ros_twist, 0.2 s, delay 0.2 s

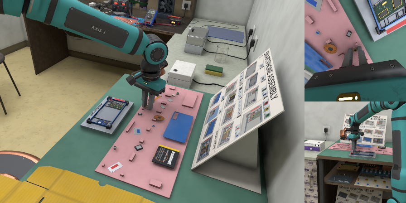R 546 389 21, 0 0 -100, -95 32 0, 17. Camera 749 -311 523, -21 81 -55, 95 31 9

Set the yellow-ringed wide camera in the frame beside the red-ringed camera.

twist: {linear: {x: 0.000, y: 0.000, z: 0.000}, angular: {x: 0.00, y: 0.00, z: 0.00}}
gripper: {position: 0.017}
